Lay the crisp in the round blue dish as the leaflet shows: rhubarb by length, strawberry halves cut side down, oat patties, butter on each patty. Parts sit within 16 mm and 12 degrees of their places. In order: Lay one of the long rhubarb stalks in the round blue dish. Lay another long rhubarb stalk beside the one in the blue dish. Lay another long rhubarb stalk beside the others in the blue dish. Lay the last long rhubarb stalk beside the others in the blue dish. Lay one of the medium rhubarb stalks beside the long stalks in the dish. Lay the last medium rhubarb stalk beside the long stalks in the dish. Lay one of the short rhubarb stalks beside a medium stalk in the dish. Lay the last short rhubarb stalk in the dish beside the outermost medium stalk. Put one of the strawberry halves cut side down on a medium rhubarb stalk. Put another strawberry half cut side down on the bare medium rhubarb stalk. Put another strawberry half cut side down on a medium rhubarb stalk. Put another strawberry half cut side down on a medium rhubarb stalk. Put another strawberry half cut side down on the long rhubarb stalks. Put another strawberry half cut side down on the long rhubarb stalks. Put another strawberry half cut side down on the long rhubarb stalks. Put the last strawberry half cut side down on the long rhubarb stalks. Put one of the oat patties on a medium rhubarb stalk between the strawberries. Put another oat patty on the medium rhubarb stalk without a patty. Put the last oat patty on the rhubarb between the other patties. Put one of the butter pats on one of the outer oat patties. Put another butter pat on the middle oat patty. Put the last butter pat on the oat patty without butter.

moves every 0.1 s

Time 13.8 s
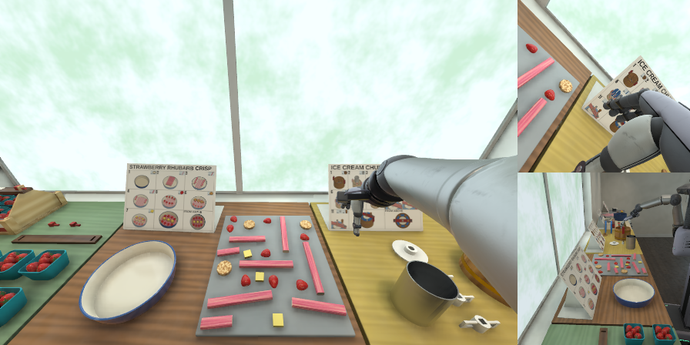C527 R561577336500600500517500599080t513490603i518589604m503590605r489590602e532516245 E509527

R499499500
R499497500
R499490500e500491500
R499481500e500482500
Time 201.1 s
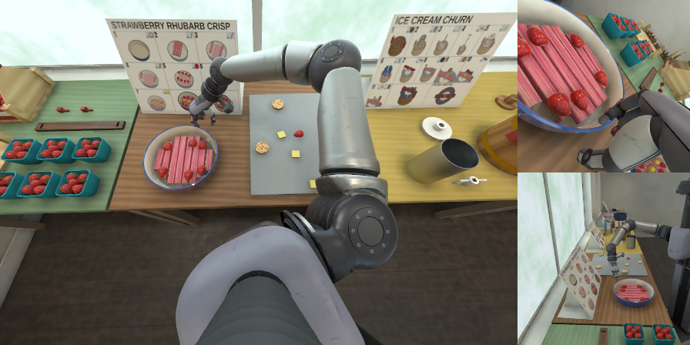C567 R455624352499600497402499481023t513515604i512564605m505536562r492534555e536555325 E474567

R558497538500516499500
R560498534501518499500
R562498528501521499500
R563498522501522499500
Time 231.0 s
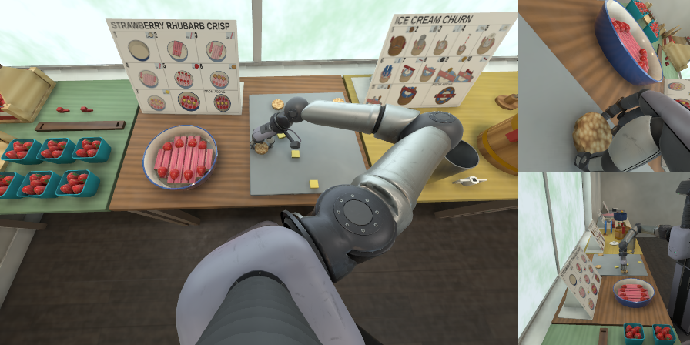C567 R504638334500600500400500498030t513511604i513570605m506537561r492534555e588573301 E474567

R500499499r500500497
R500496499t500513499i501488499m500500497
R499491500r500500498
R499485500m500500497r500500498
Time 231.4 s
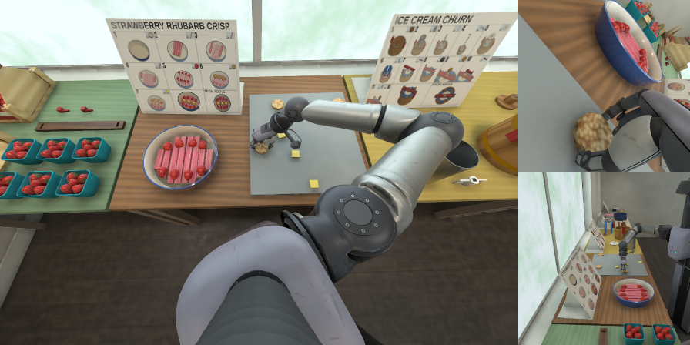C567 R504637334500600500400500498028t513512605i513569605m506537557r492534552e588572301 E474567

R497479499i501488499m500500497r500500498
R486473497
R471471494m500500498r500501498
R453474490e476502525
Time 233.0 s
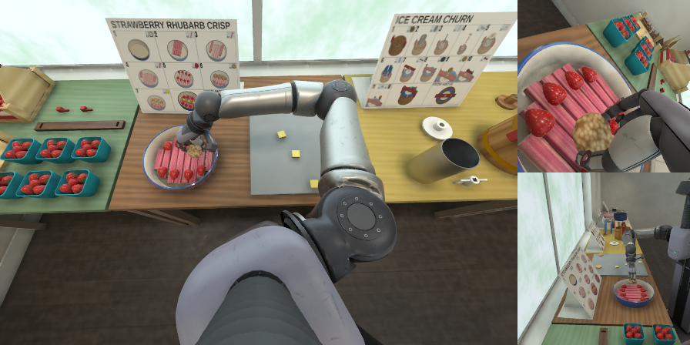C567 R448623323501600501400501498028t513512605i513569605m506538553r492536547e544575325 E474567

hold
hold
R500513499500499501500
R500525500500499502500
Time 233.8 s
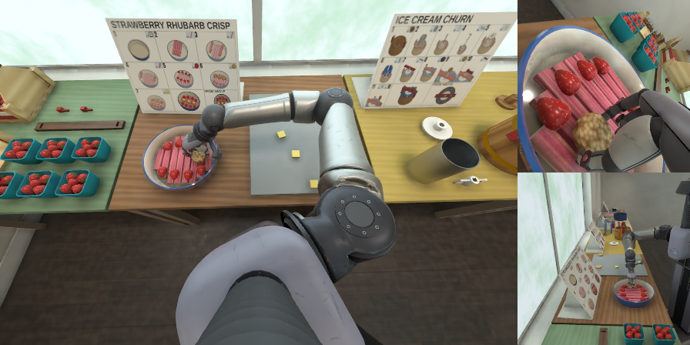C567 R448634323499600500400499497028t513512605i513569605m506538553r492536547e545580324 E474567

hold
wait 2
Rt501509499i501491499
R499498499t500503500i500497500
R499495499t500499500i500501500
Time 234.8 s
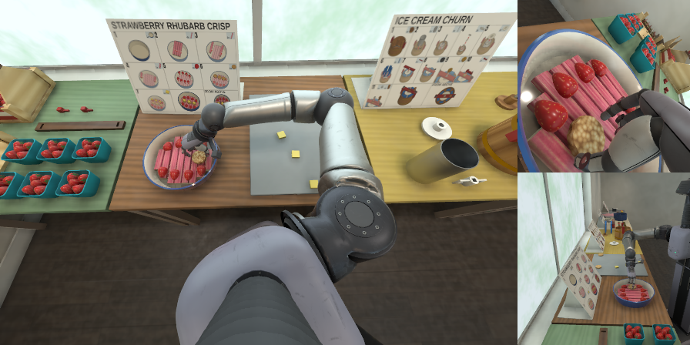C567 R448632323498600500400498497033t512509605i513572605m506538553r492536547e545579325 E474567

R522477519500503499500i500502500m500500505r500498505e522490497
R535482530500505500500m500500505r500499506e533492493
R544487538500506500500m500500505r500500505e538494490
R550492542500507500500r500500503e541495487
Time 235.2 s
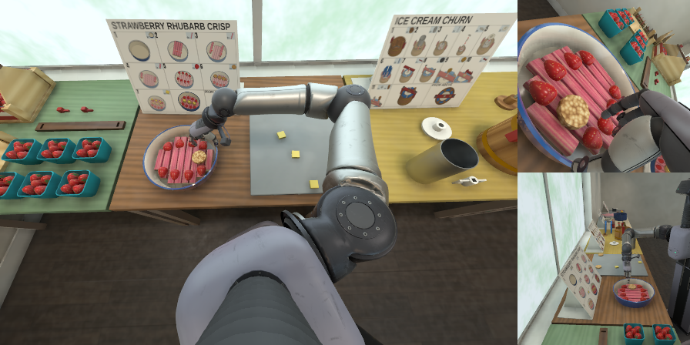C567 R457625332498600500400498502039t512504605i513575605m506537559r492534553e554576323 E474567

R551495544500507499500m500499503r500500502e538496486
R552497545500507499500e535497485
R552498545500507499500e531498485
R552499545500507500500
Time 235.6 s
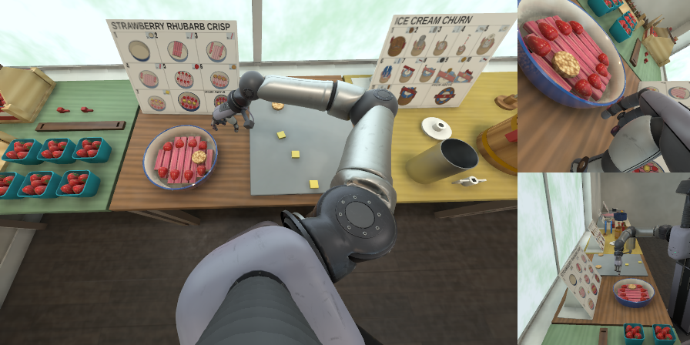C567 R474624346499600500400499510039t512504605i513575605m506536562r492534555e566575318 E474567

R552499544500507500500
R552499544500507500500
R552499544500508499500
R552500545500508499500
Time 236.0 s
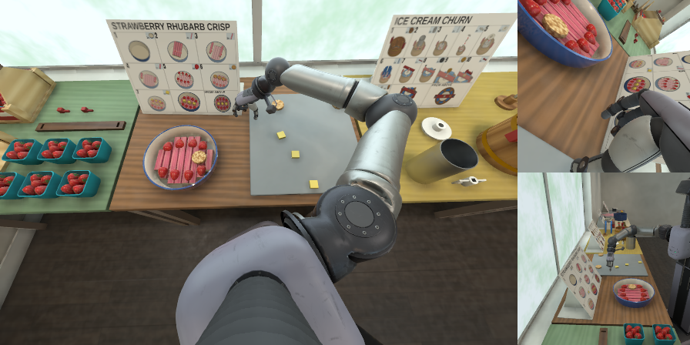C567 R491624361499600500402499518039t512504605i513575605m506536562r492534555e573574314 E474567

R552501544500507499500e508503494
R552503545500507499500
R551505544500507499500
R548509541500507500500
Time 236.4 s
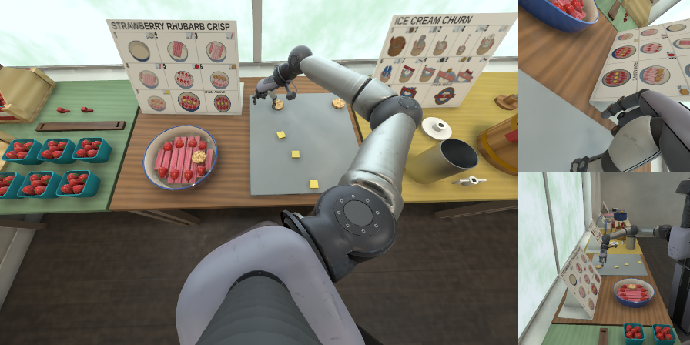C567 R509625376500600500403500525039t512504605i513575605m506536562r492534555e575575313 E474567

R542512536500506500500
R531514527501505500500
R520515517501504499500
R510511508
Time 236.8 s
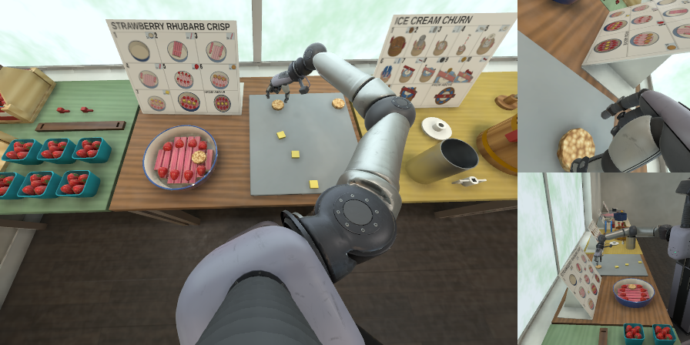C567 R520630386499600500405499531039t512504605i513575605m506536562r492534555e573576314 E474567

hold
R501501500
R500499500500500500500
hold
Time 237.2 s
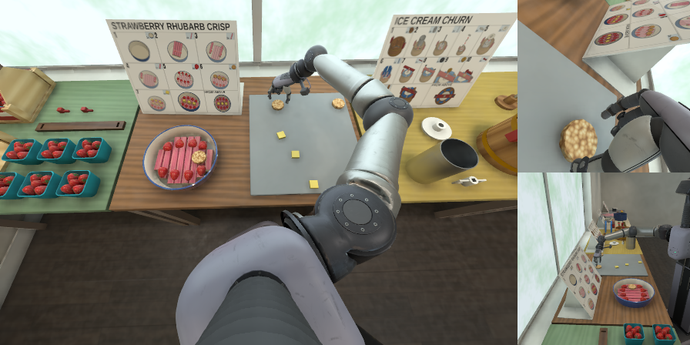C567 R521631387500600500405500532039t512504605i513575605m506536562r492534555e572576314 E474567

hold
hold
R500508499t500496500i500504500
R500517498
R500521498
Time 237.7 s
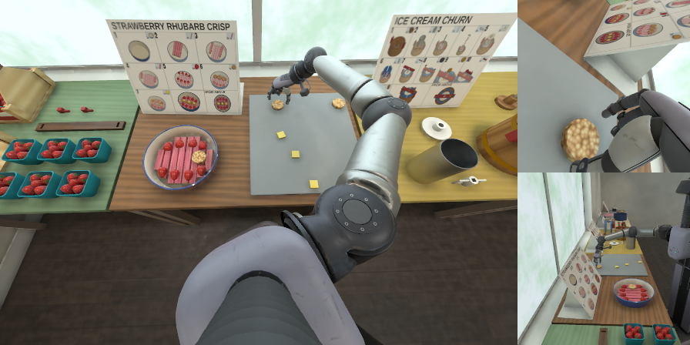C567 R521633387500600500405500532044t512501605i513578605m506536562r492534555e572577314 E474567

R499518499
R499511499
hold
hold
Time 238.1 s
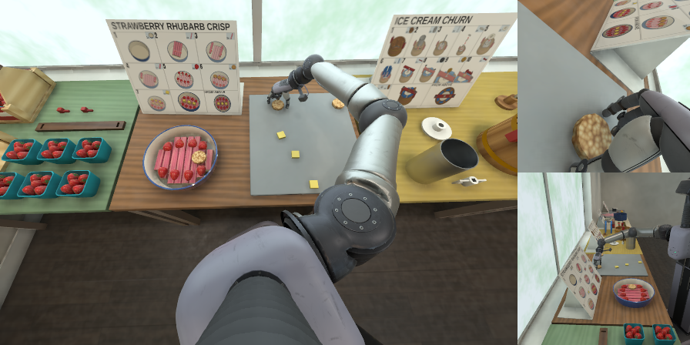C567 R521638386500600500405500532045t513500605i513579605m506536562r492534555e571579314 E474567

hold
hold
Rt500504500i500495500
hold
Rt500504500i500495500
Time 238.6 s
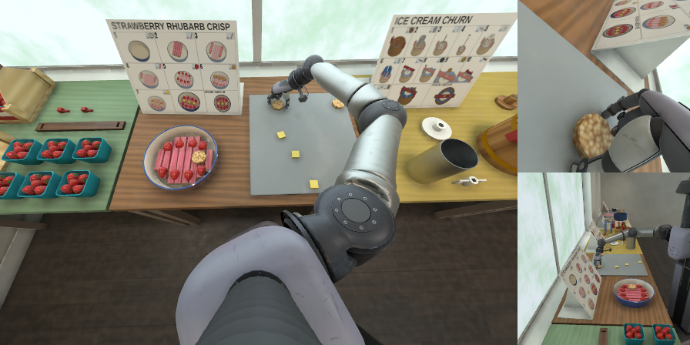C567 R521638387500600500405500532040t513503605i513574605m506536562r492534555e571579315 E474567

Rt500504500i500495500
Ri500495500
Rt500503500i500495500
Rt500503500i500495500
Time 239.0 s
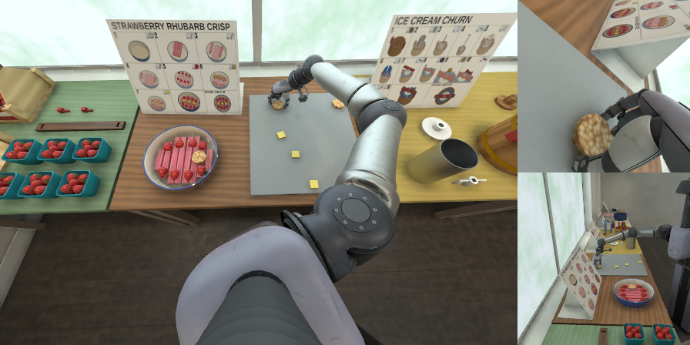C567 R521638387500600500405500532034t512506605i513569605m506536562r492534555e571579315 E474567

Rt500503500i500495500
Rt500504500i500495500
Rt500501500i500498500
Rt501506500i501494500m500500499r500500499
Rt501510500i501489499m500500497r500500497
R500497499t501511499
R500494499t500512499i501487498m500500497
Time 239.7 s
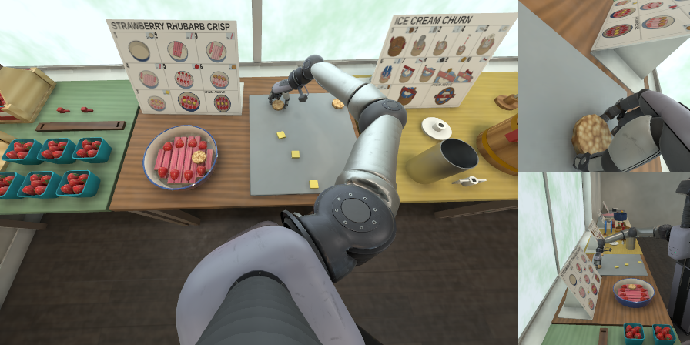C567 R521638387500600500405500532030t513509605i513566606m506537560r492534553e571579315 E474567

R499488499t500512499m500500497r500500498
R499482499r500500498
R493476496m500500497r500500498
R484471489e506492498
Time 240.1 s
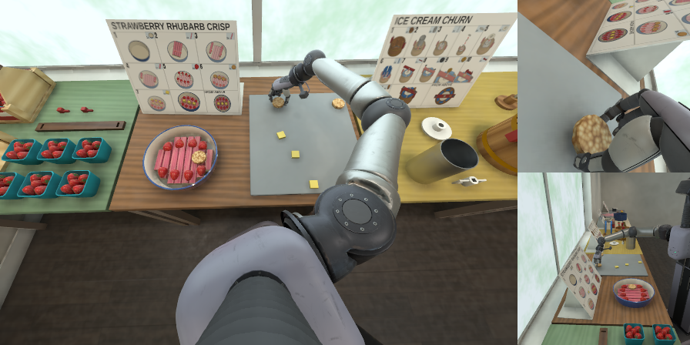C567 R521634386500600500405500532029t512509605i513565605m506537556r492534551e572577314 E474567

R470471481m500500498r500500498e507493496
R457476472
R448483466m500501498r500501498
R443489463
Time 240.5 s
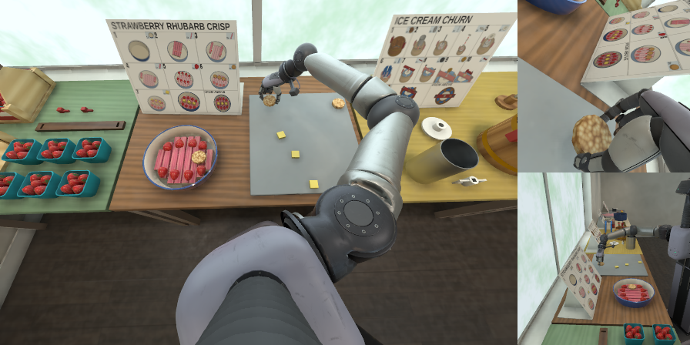C567 R509626379500600500405500532029t512509605i513565605m506537554r492534549e574574313 E474567

R441494462
R441496462e488499508
R440497462r500501499e482501511
R440498461e479502512
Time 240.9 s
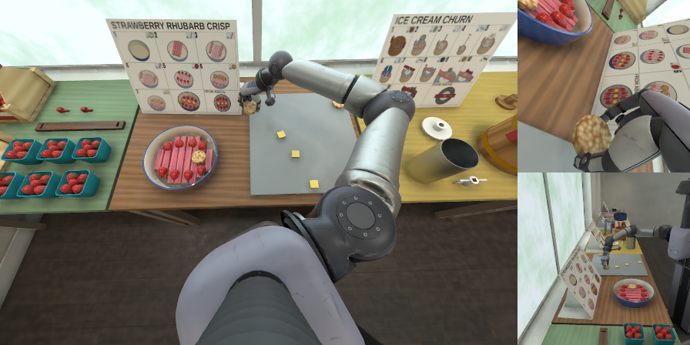C567 R490624367500600500405500532030t512509605i513565605m506538553r492535548e570573316 E474567

R440498461e475502513
R441499461
R441499462
R441499462
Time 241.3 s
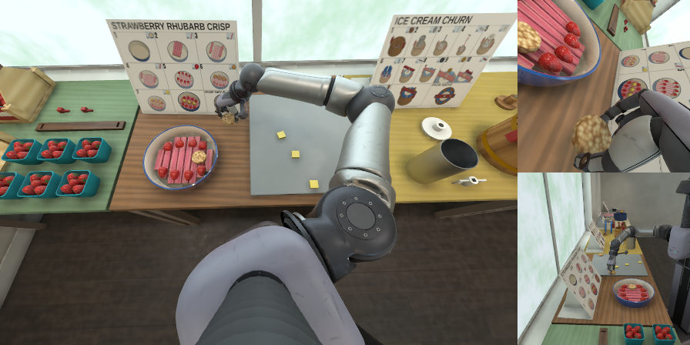C567 R471624355500600500405500532030t512509605i513565605m506538553r492536547e561574320 E474567

R440499462e458501514
R440499461e455503512
R441499461e452504510
R441499462e450504507
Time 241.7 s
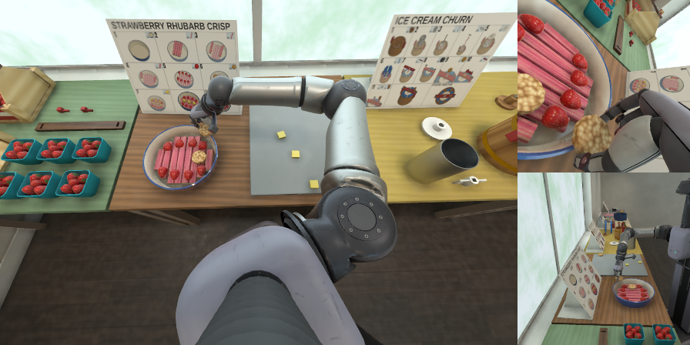C567 R452624343500600500405500532030t512509605i513565605m506538553r492536547e547574325 E474567

R441499462
R440499462
R442500462e445501498
R445499464e447501495
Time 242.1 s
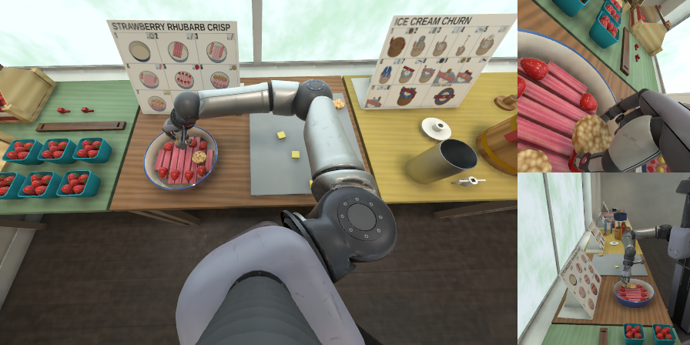C567 R435625333500600500405500532030t512509605i513565605m506538553r492536547e529575326 E474567

R454499469e455502493
R465499476e466501493
R477499484e477502494
hold
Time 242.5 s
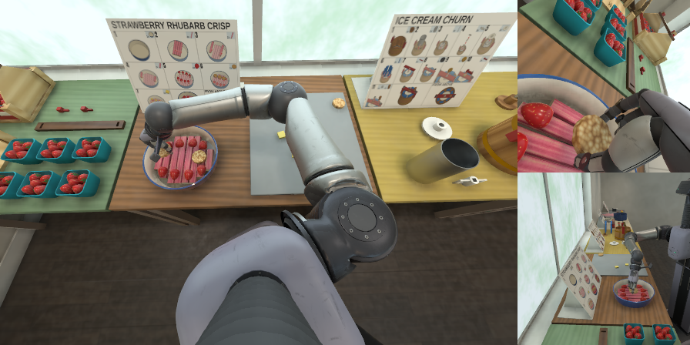C567 R420624323500600500405500532030t512509605i513565605m506538553r492536547e517575324 E474567

hold
hold
hold
R500512499500499501500
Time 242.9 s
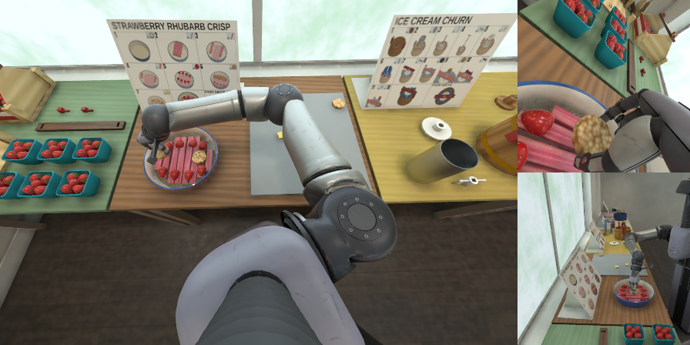C567 R418624322500600500405500532030t512509605i513565605m506538553r492536547e515575323 E474567

R500524498500499502500
R500530499501499503500
R500527499
R500519499
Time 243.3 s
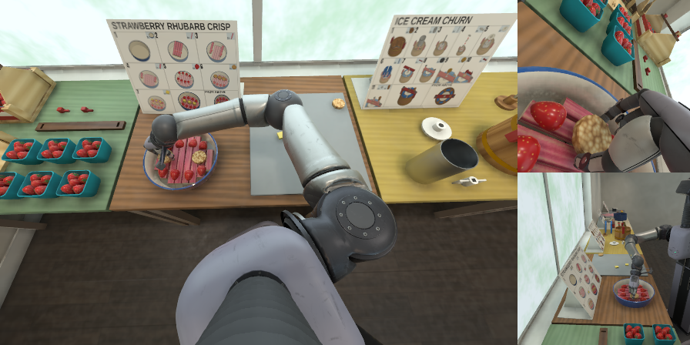C567 R418633322497600501405497531030t512509605i513565605m506538553r492536547e516579323 E474567

R500513499
R500507499
hold
hold
hold
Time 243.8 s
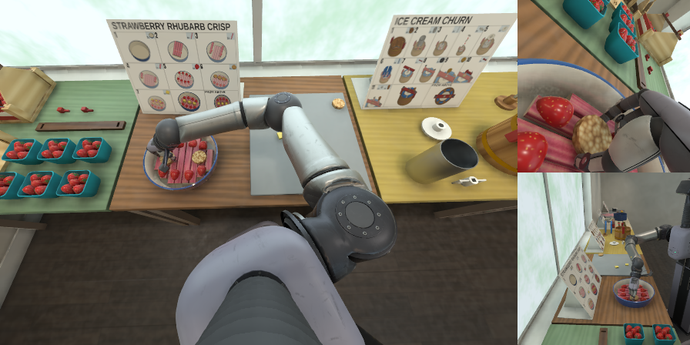C567 R418636322497600501405497531030t512509605i513565605m506538553r492536547e516581323 E474567

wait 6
R499499499t501506500i501494500
R499497499t500499500i500499500
R499494499t500498500i500501500
R500490499t500497500i500503500e502498501
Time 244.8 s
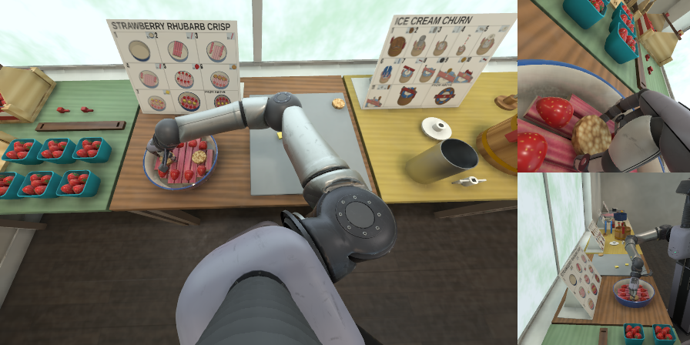C567 R418635322497600501405497531032t512507605i513567606m506538553r492536547e516580323 E474567

R500484500t500497500i500504500e501497501
R503479500t500495500i500507500m500499502r500499502
R515476502500502500500t500498500m500500505r500499504
R531477505500504500500m500500505r500498505
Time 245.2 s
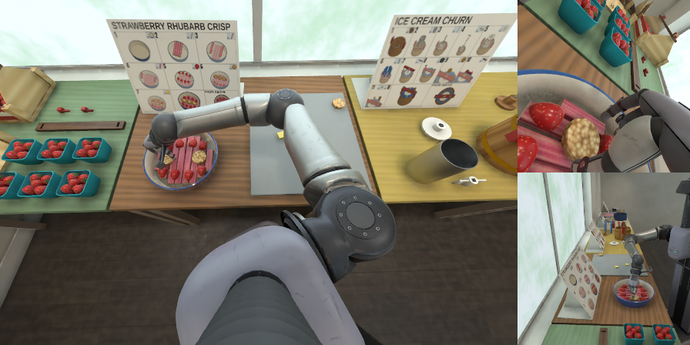C567 R419629322497600501405497531039t512503605i513573606m506537555r492535549e518578323 E474567

R548482510499506500500m500500505r500499505
R559487512499507500500m500500504r500499504e558492507
R566492514499508499500m499500504r500500503e565495503
R568495515500508499500e566496498
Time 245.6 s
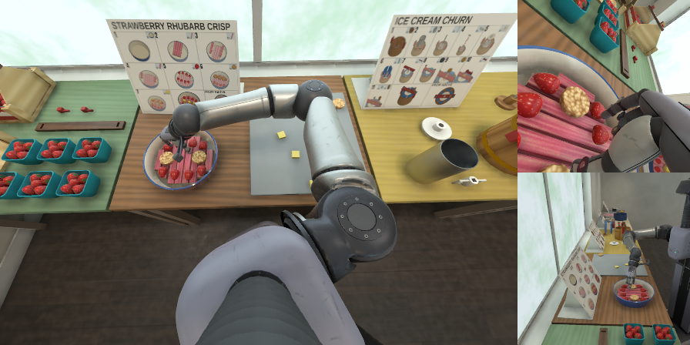C567 R436625326497600500408497538039t512503605i513574606m505537561r492534555e534575326 E474567

R568497516500508499500e567497492
R568498516500508499500e567497487
R568499517500507499500
R568500518499507499500
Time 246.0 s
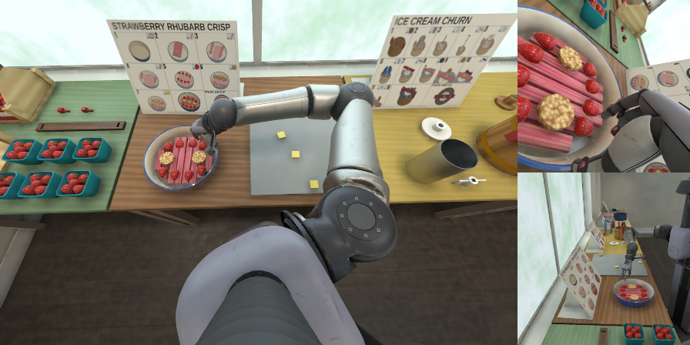C567 R459624332497600501412497547039t512503605i513574606m505537562r492534555e556574322 E474567

R567500519499508499500
R567500520499508499500
R566499520500508499500
R567499522500508499500
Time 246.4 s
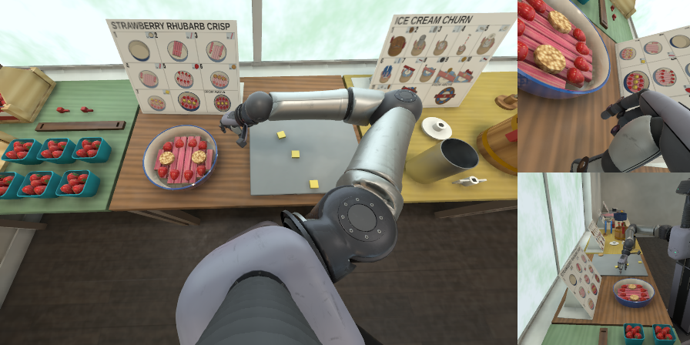C567 R481624338498600500416498554039t512503605i513574606m505537562r492534555e575571313 E474567

R566499523500508499500
R566500524500508499500
R565500524500508499500
R565500525500508500500
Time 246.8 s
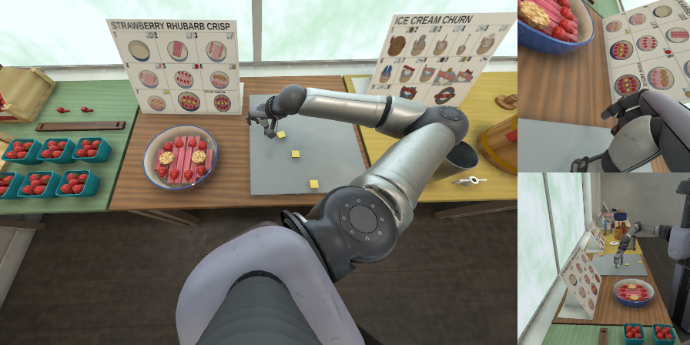C567 R503624346498600501421498561039t512503605i513574606m505537562r492534555e589570300 E474567

R565499526500508500500
R565499527500508499500
R564499528499508499500
R563500529499508499500
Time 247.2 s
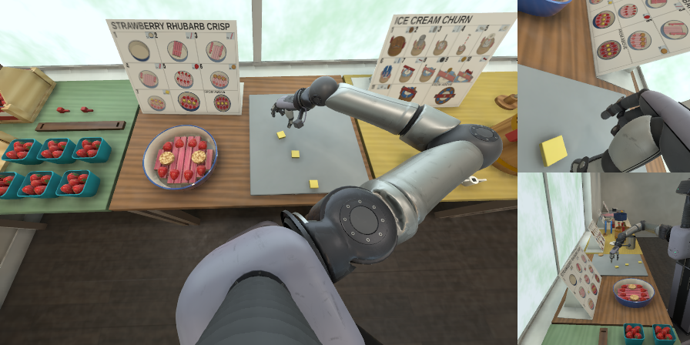C567 R521624354498600500426499567039t512503605i513574606m505537562r492534555e596569289 E474567

R563500530500508499500
R563499531500508499500
R563499531500508499500e504498494
R563500532500508500500e502498499
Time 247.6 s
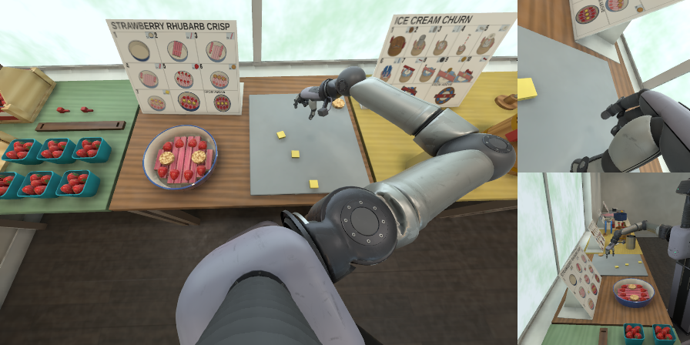C567 R545624365499600500433500574039t512503605i513574606m505537562r492534555e598569285 E474567

R562500533500508500500e499499504
R561501533501508499500e497500509
R560502534501507499500
R560504534500507499500
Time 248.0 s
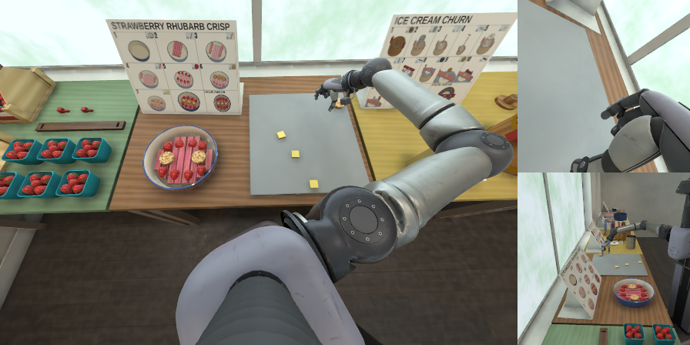C567 R565625376499600500440500580039t512503605i513574606m505537562r492534555e597569287 E474567

R556508534500507499500
R551512531500507499500
R538514523501506499500
R525515515501505499500
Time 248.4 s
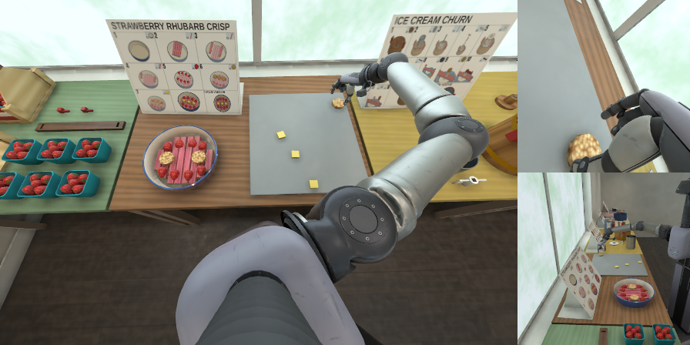C567 R582628386499600499446500584039t512504605i513574606m505537562r492534555e592570295 E474567

R513510508
R505506503
hold
hold
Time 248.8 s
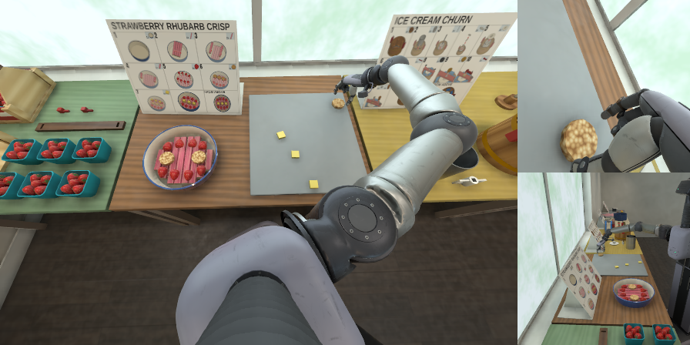C567 R586631388500600500448500585039t512503605i513574606m505537562r492534555e590570298 E474567

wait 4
R498498499
hold
hold
hold
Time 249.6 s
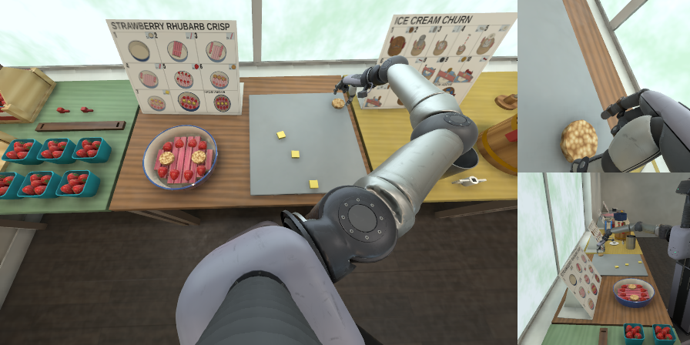C567 R585631388500600500448500585039t512504605i513574606m505537562r492534555e590570298 E474567

R500509500t500496500i500504500
R500518501
R500522501
R500518500500501500500
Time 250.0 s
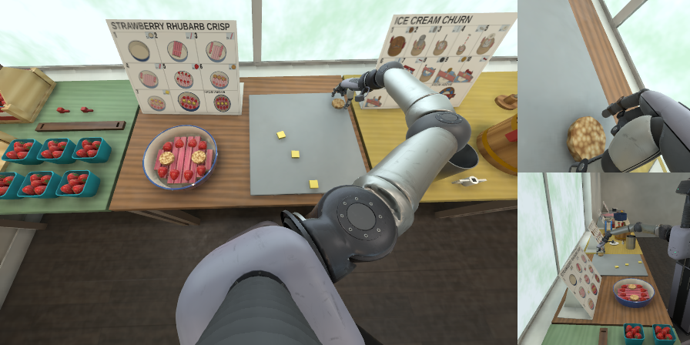C567 R586636388500600500448500585045t512500605i512578606m505537562r492534555e589571299 E474567

R500511499
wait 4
Rt500504500i500496500
hold
Ri500496500
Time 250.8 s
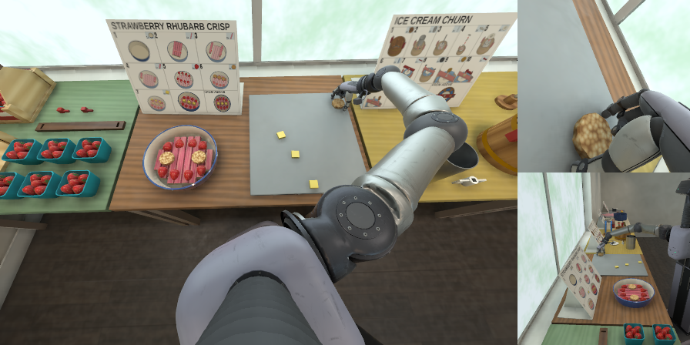C567 R586638388500600500449500586041t512503605i512575605m505537562r492534555e588572300 E474567

Rt500503500i500496500
Rt500503500i500496500
Rt500503500i500496500
Rt500503500i500495500
Rt500503500
Rt500503500i500495500
Rt500503500i500495500
Rt500504500i500495500
Rt501501500i501498500
Rt501506500i501494500m500500499r500500499
Rt501510499i501489499m501500497r500500497
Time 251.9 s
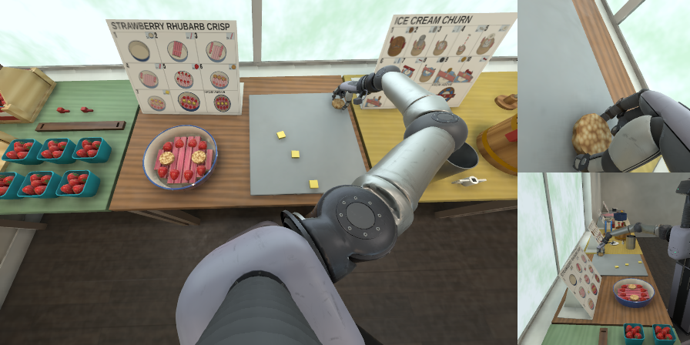C567 R586638388500600500449500586032t512508605i513568606m505537562r492534555e588572300 E474567

R499498499t500511499
R499494499t500512499i501487498m500500497
R499488500i501486498m500500497r500500498
R499481500t501512499r500500498
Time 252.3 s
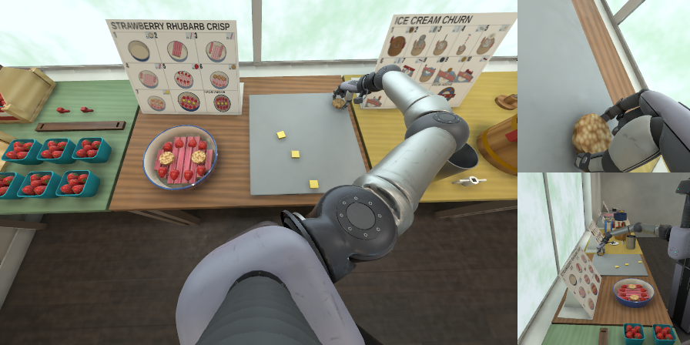C567 R586637388500600500449500586029t512510605i512566605m505537558r492534552e589572299 E474567

R491475498m500500497r500500498
R478471496
R461471493i502488498m500500498r500500498
R445476490m500500498
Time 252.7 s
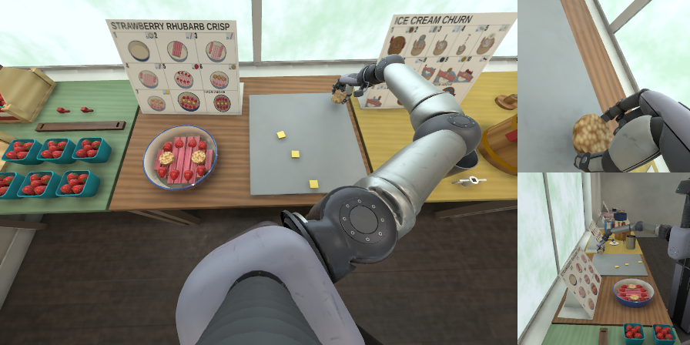C567 R580629387500600500449500586029t512510605i512566605m505537555r492534550e591570296 E474567

R434483487
R429489485m500501498r500501498
R426493483
R426496481
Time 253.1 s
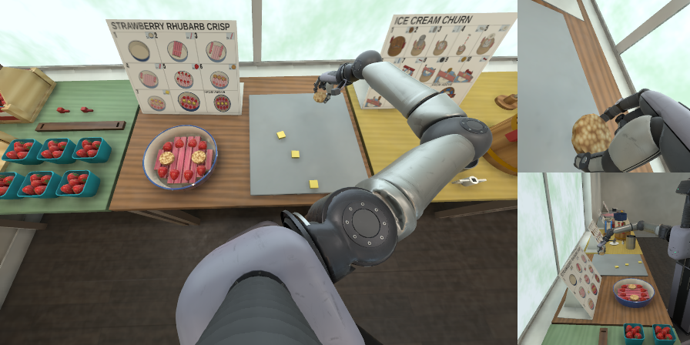C567 R559625383500600500449500586029t512509605i513565605m505538553r492535547e593569294 E474567

R427498479
R427499478r500501500
R427498477
R428499476
